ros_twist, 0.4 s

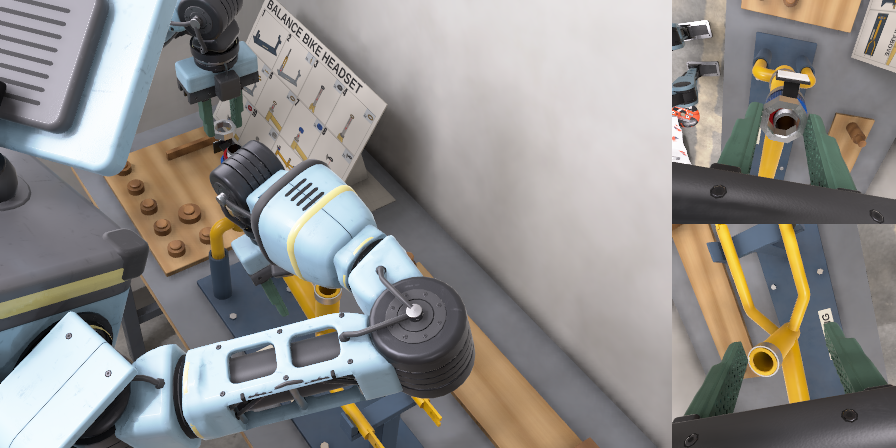R 382 -219 335, 18 -27 -95, -92 31 -26, 65. L 509 84 374, 1 0 -100, 96 -29 1, 35. Base. Camera -160 -758 1276, 51 46 -73, 68 -73 2

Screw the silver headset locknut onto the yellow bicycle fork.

right_twist: {linear: {x: 0.000, y: 0.000, z: 0.000}, angular: {x: 0.00, y: 0.00, z: 0.00}}
right_gripper: {position: 0.065}
left_twist: {linear: {x: 0.002, y: -0.054, z: -0.038}, angular: {x: 0.00, y: 0.00, z: 0.12}}
left_gripper: {position: 0.025}
cmd_vel: {linear: {x: 0.000, y: 0.000}, angular: {z: 0.000}}
